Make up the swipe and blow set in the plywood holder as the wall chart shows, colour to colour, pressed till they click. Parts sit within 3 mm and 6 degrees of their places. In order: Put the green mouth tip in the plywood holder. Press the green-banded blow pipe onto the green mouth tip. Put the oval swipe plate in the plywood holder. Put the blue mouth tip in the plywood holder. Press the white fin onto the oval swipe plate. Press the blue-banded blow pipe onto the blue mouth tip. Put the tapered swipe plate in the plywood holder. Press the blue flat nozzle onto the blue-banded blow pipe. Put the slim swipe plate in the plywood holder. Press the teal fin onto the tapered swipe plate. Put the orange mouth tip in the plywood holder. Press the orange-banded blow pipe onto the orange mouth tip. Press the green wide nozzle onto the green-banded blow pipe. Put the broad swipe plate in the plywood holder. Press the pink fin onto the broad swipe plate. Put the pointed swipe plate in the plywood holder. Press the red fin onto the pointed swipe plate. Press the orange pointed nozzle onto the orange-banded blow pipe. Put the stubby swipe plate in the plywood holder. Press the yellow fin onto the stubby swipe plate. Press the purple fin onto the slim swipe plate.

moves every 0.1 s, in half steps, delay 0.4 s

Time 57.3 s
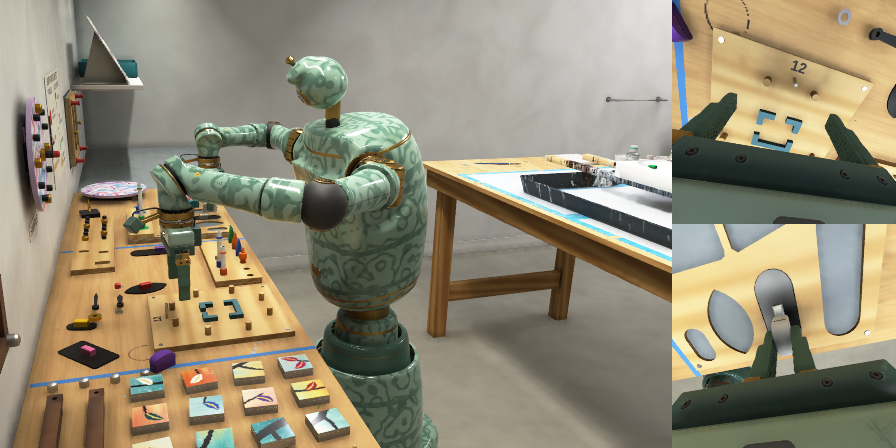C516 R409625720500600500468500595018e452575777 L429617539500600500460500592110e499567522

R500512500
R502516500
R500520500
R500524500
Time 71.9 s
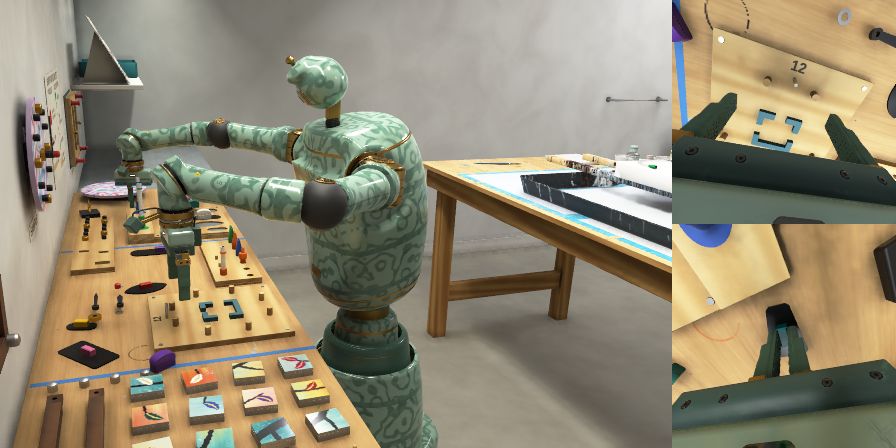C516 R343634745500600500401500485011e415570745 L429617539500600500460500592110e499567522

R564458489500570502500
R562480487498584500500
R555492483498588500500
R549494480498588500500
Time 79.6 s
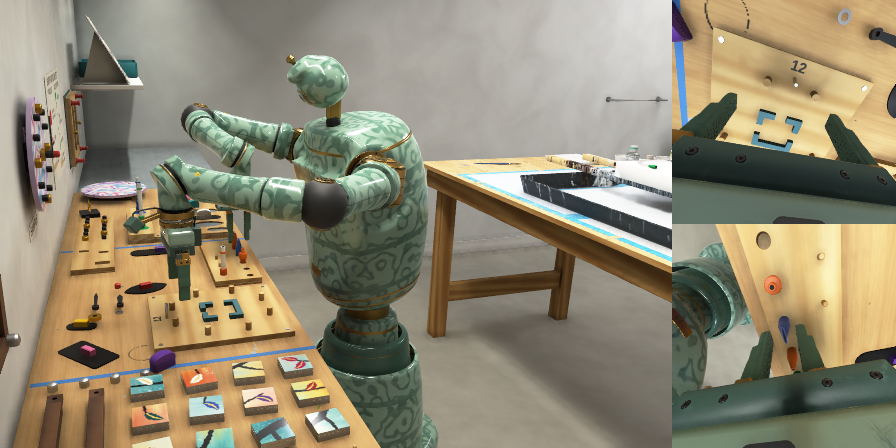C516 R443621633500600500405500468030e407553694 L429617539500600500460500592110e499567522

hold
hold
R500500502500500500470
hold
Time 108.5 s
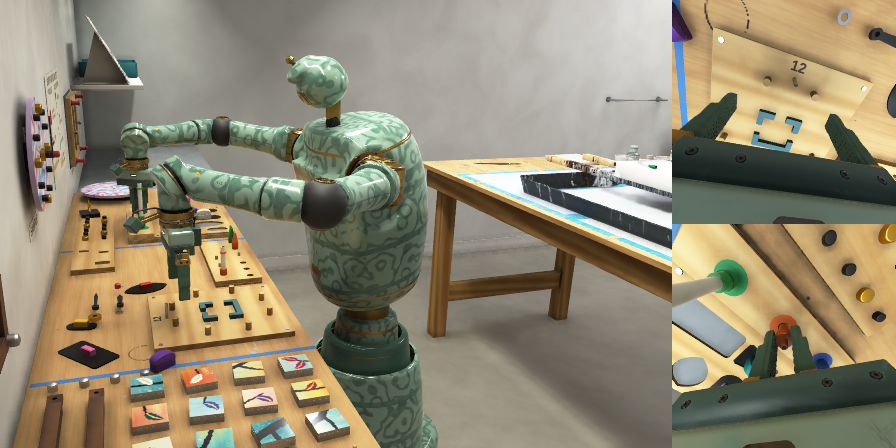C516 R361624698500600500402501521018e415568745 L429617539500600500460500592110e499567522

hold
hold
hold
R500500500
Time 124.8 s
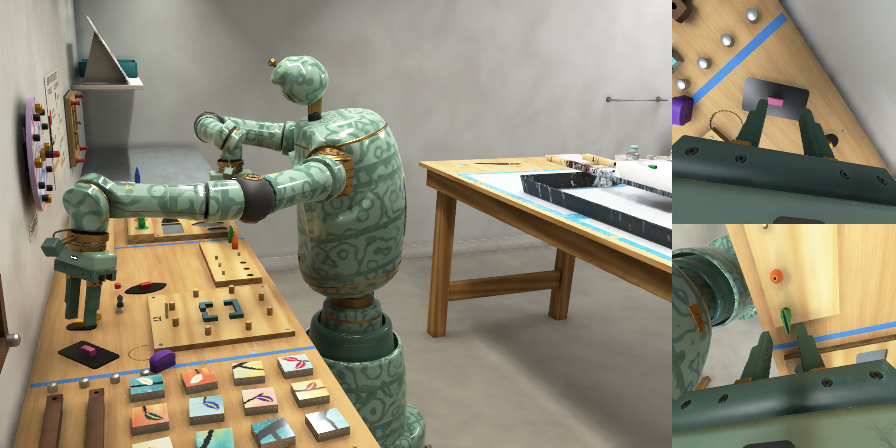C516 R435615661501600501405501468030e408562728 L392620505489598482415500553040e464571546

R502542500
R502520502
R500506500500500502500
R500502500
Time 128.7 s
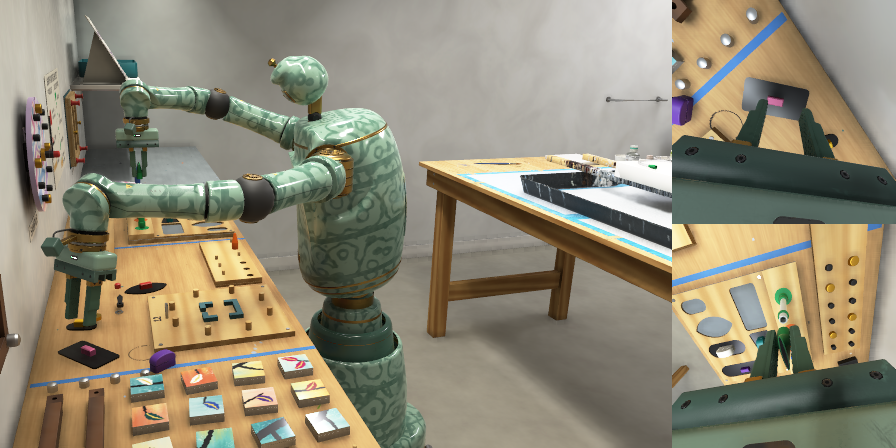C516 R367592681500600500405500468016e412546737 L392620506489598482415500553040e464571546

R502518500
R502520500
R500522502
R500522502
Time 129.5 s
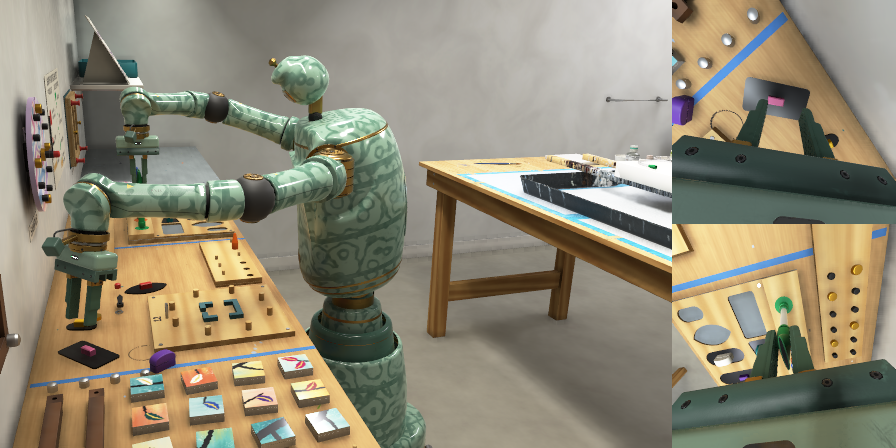C516 R368597678499600499405499468016e411548736 L393620505489598482415500553040e464571546

hold
R500508500 L507502497
R500502500 L513508496500498500500
R502500500 L513522496
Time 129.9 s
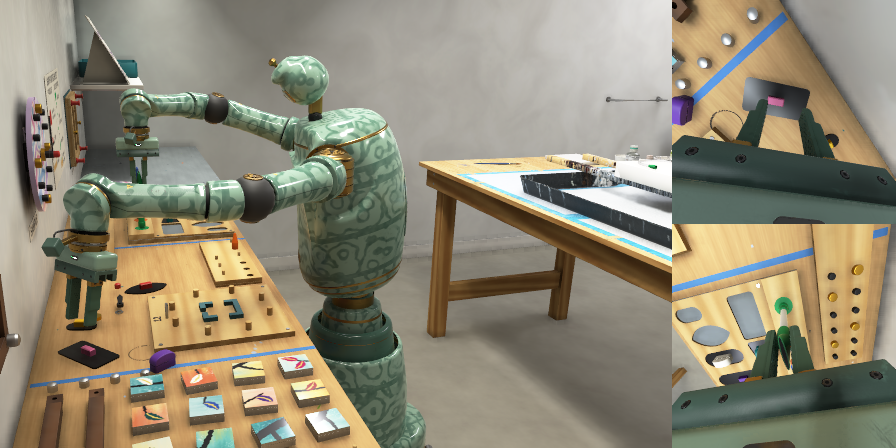C516 R368598678499600499405499468016e411549736 L393620506489598482415500553040e464571546

L509536498
L504550501
L502554500500498502500
L502540500
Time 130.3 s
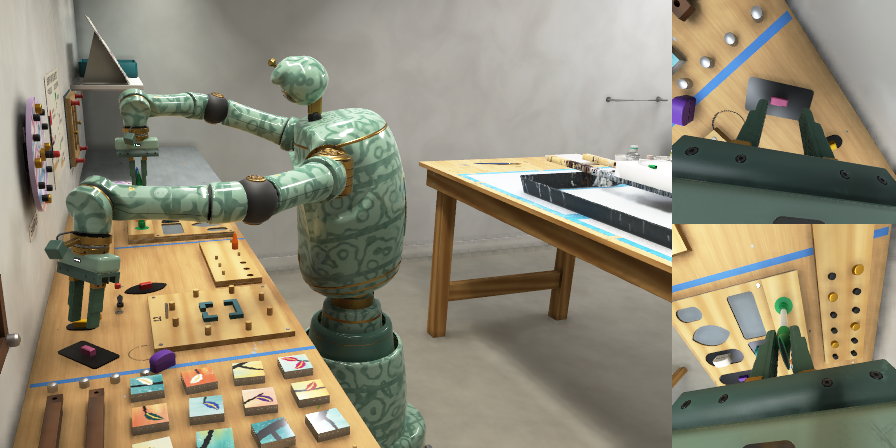C516 R368598678500600500405500468016e411549735 L394622505490598482415500553040e466572545

L502520500
hold
L500500500
R502500500500500500513 L500498500500500500460
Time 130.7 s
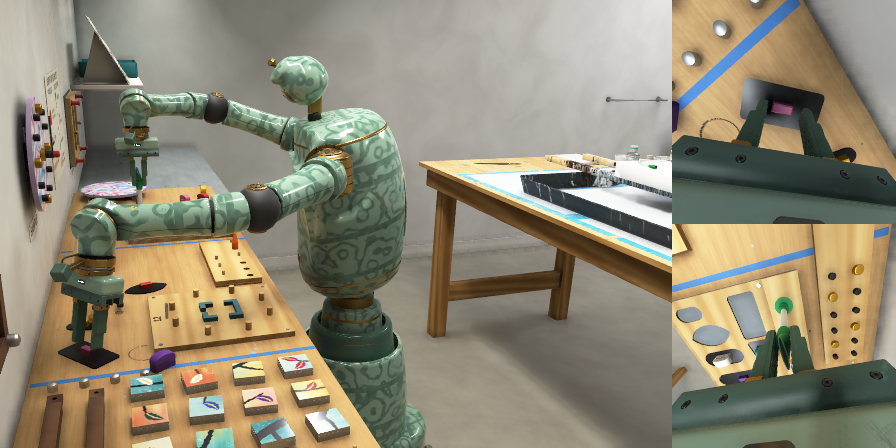C516 R368598678500600500405500468016e411549736 L395632505489598482415500552040e467576544

hold
hold
hold
hold
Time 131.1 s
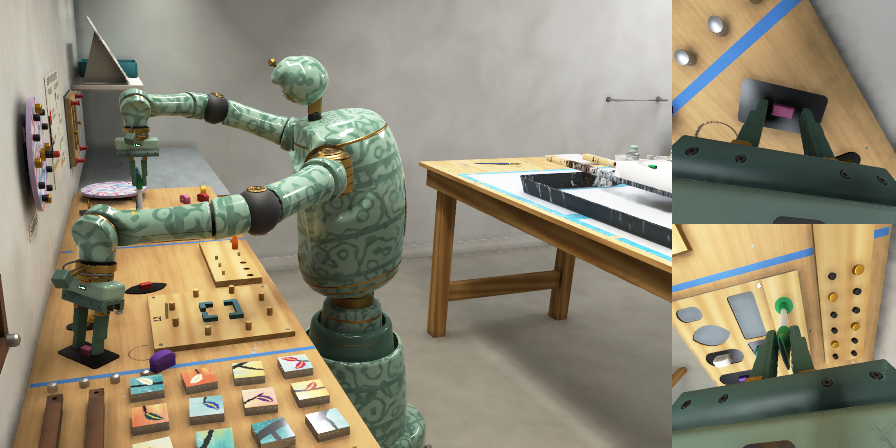C516 R368598678500600500405500468019e411549736 L395634505489598482415500552037e467577544

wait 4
L502498500
hold
hold
R500462502 L502470502500502500500
R501426506500500500503 L502442509
R505408529500498500500 L503432537500502500500
R507416558502496500500 L501440571500504500500
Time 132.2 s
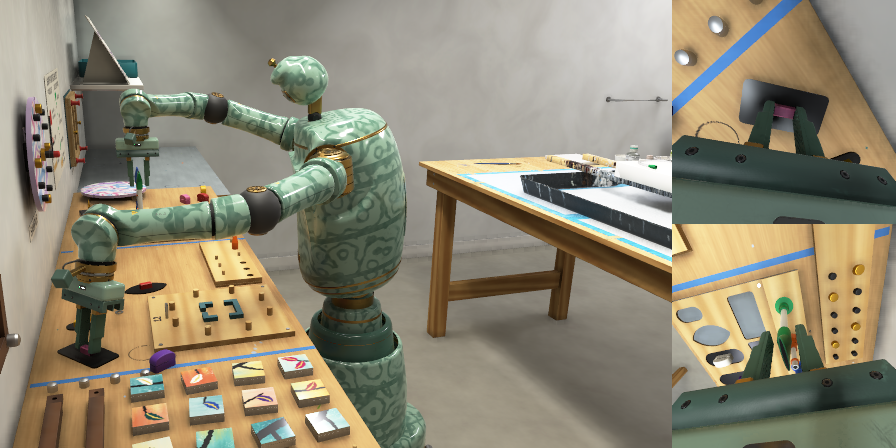C516 R368598678500600500405500468029e411549736 L395634505489598482415500552025e467577544

R506452595500492500500 L497458603500508500500
R510492620500486500500 L494478625500510500500
R512518631500482500500 L495490633500512500500e507488497
R512526631502482500500 L497492634502514498500
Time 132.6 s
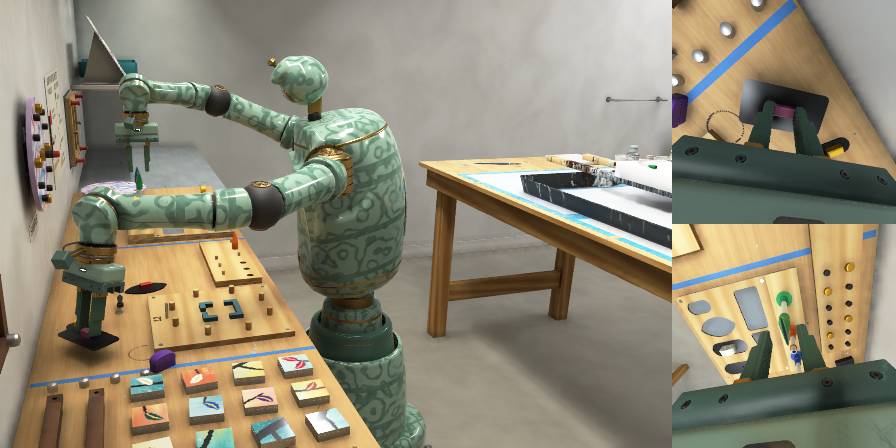C516 R368585680500600500406500467032e414542735 L395624508489598482415500553025e469573543

R512534629502480500500 L497494634502514498500
R511540624500480498500 L497496634502514498500
R509546624500480498500 L495496635502516500500
R511548624502480500500 L495498635502518500500
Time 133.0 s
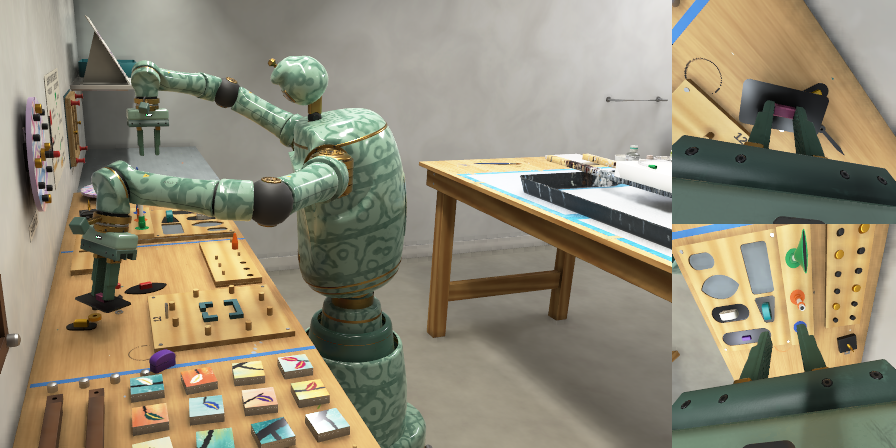C516 R370581704499600499409499458032e419539756 L394618533487597482419500559025e473571541

R511550622502480500500 L497498634500518500500
R512552618502482500500 L497498634500518498500
R510558616502484500500 L497498634502518498500
R511564614500486498500 L495500633502518500500
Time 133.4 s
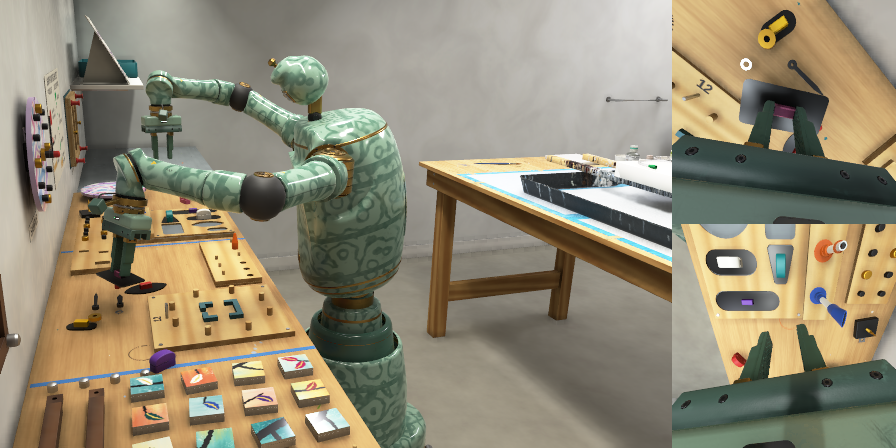C516 R372589731500600499416500445032e427544777 L393617561485598484426500567025e469569543

R510570608500488498500 L495500633502518500500
R508574595502490500500 L497500632500518500500
R506570566502494500500 L497500632500518500500
R504558533 L495500631502518500500
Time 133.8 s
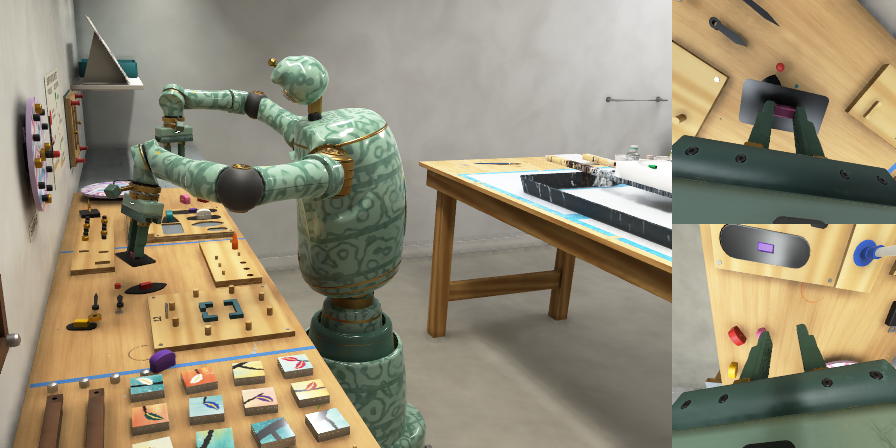C516 R375600753499600500424499435032e438552792 L392617586484598485434501575025e456567551

R502534511 L496502629502516500500
L496502629502516500500
R500500500 L497502632502516500500
L497504632502516500500
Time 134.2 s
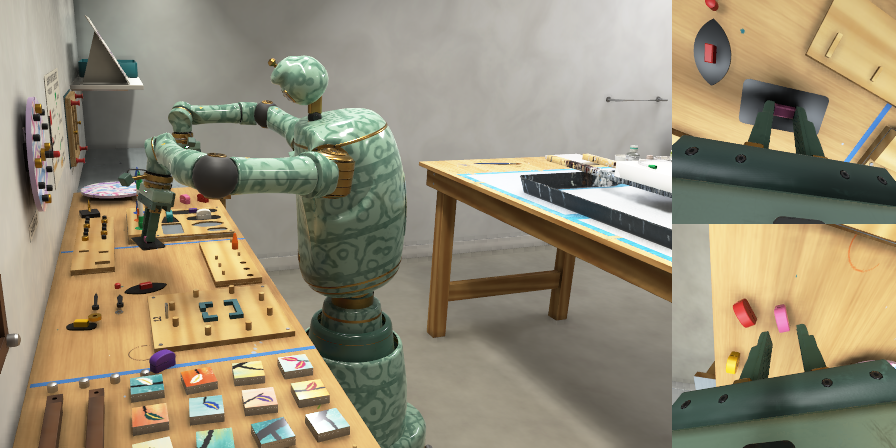C516 R377617776500600500430500429032e445560799 L391617618482598488446501584025e442564565

L496506629502514502500e467512610
L496508629502512502500e474518615
L496510628502512502500
L495514621502510500500
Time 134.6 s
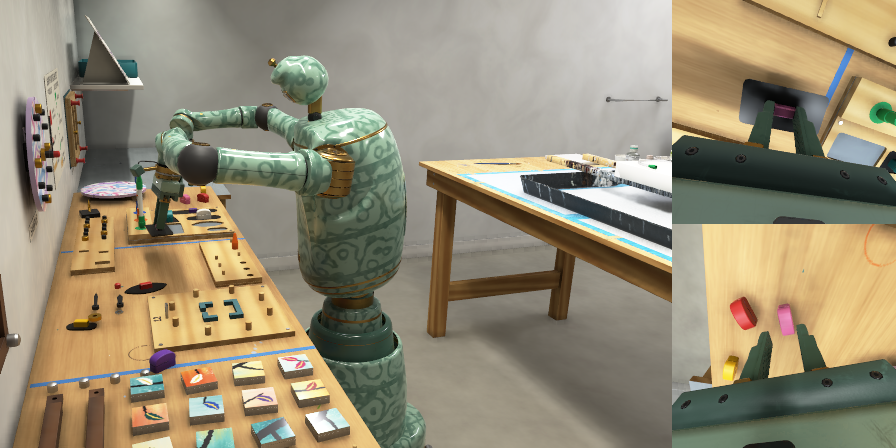C516 R377622778500600500430500429032e445562800 L390618647481598490457501590025e430562586

L497524589502506500500
R502498498 L498532551502504502500
L499524518
L499508504
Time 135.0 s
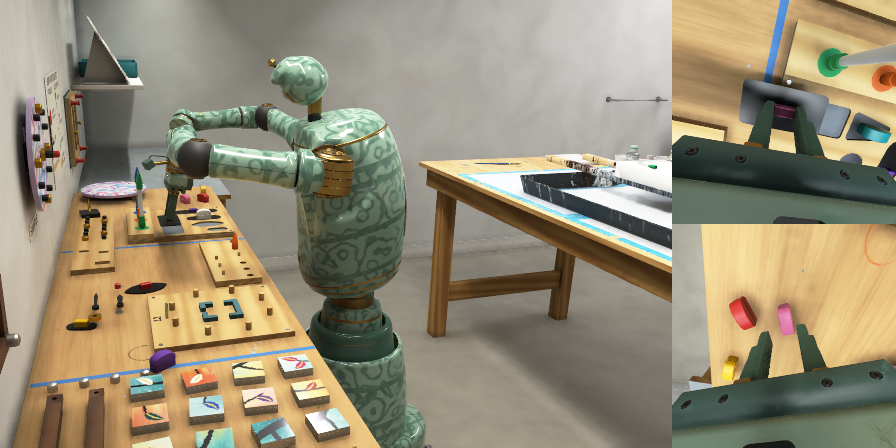C516 R377622778500600500430500429032e445562800 L389620675480598492465501594025e425564611

hold
hold
hold
L500500498
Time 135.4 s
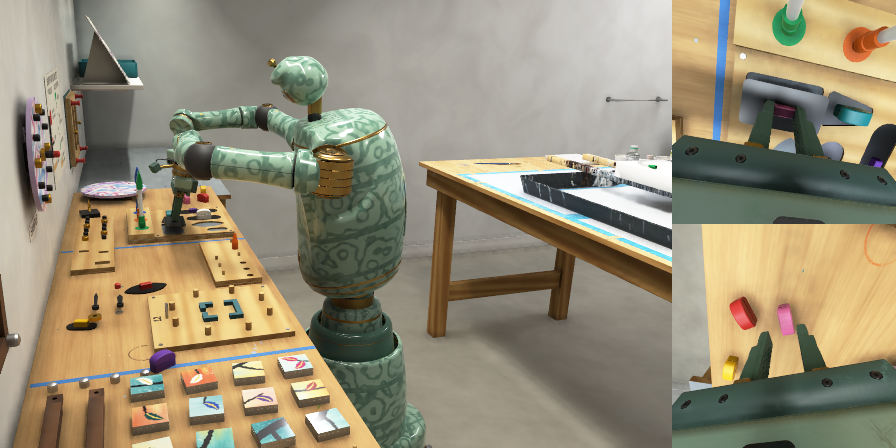C516 R377622778500600500430500429032e445562800 L389625688480598493469500595025e425568623

L500500498
L498500498
hold
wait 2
L499506496500498500500
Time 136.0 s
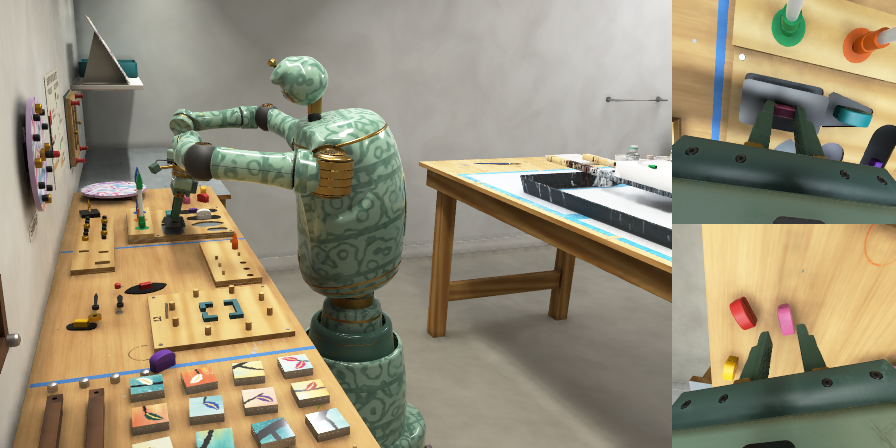C516 R377622778500600500430500429032e445562800 L389625688479598494469500595025e425569623

L495514493500496500500
L495516495
L498514498
L502512500
L502512500
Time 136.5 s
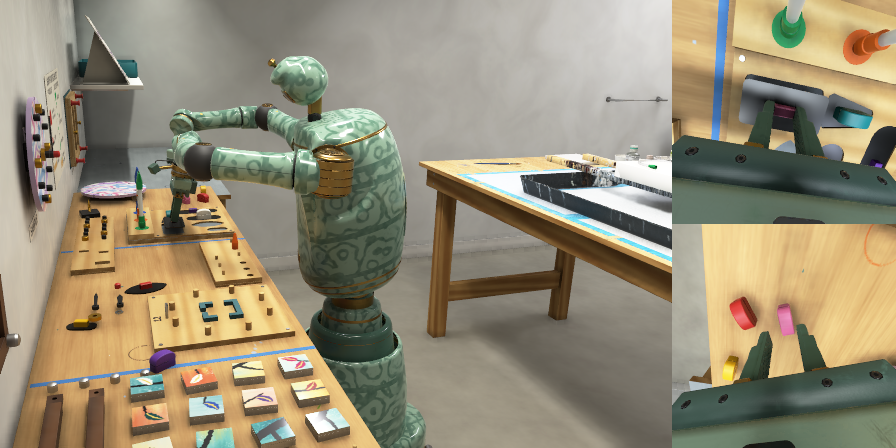C516 R377622778500600500430500429032e445562800 L388626688480598494468500595025e425569623

L500510500
L500506500
hold
hold
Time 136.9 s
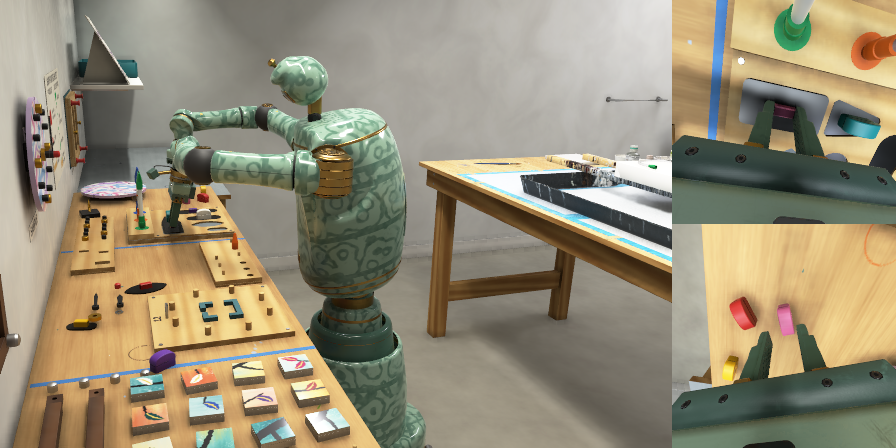C516 R377622778500600500430500429032e445562800 L388629687480598493467500594025e425571623

R498520498500502500500
R497540495500504500500
R496550497500504500500
R498548498500502502500
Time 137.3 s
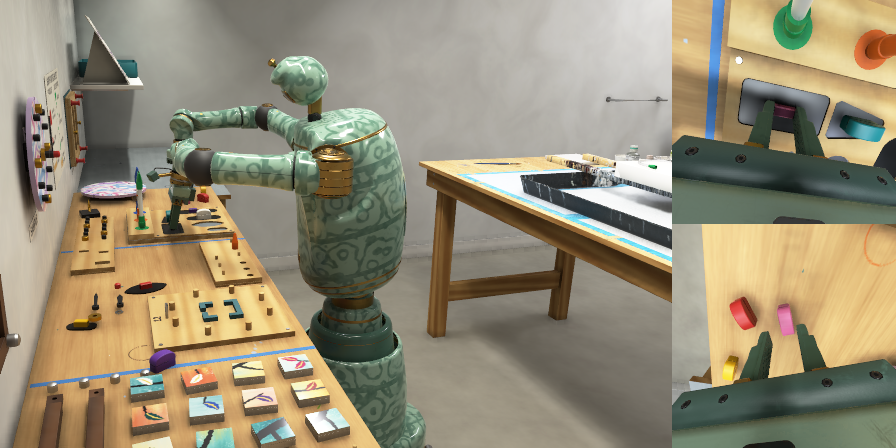C516 R377622778500600500430500429032e445562800 L388631687480598493467500594025e425572623

R500534500
R502518500
hold
hold
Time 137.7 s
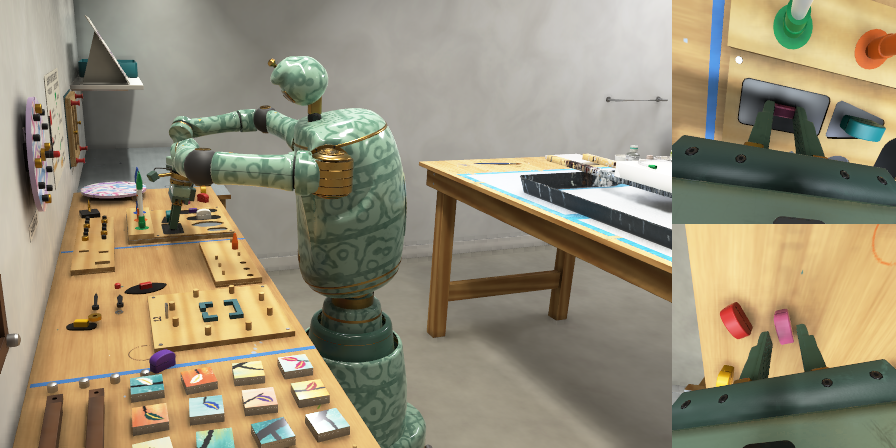C516 R376627777500600500429500430032e444565799 L388631687480598493467500594025e425572623

hold
R500498500500500500468 L500502498500500500513
hold
hold
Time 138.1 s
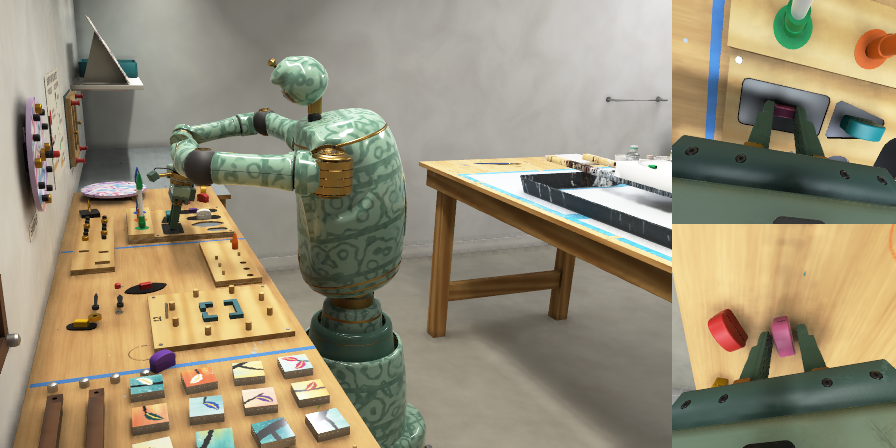C516 R376634777500600500428500430032e444566799 L388631687480598493467500594025e425572623

hold
hold
L502498500
hold
